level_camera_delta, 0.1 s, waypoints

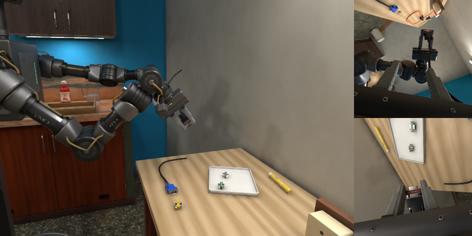R 39 233 821, 60 78 21, -79 61 -1, 30. L -70 184 1028, 13 16 -98, 69 -72 -3, 55. Camera 440, 0 25 97, 100 0 0

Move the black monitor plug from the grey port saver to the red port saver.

R530523448477498513470 L499500499500501501500
